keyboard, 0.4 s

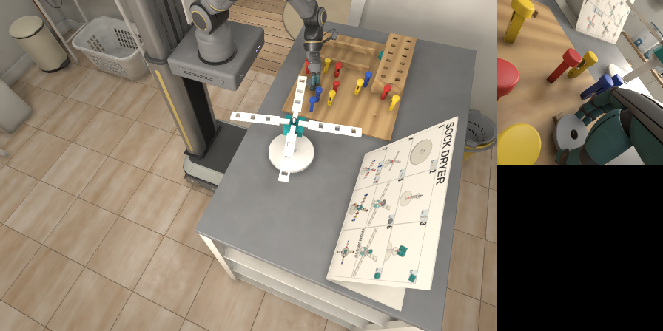R 181 841 826, 0 100 0, -6 0 -100, 44, tips 13 11 104, 18 67 105, 3 68 106. Base. Camera 1717, -6 87 49, 100 7 0

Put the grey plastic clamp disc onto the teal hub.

> d3 r73 s35 q4 x15
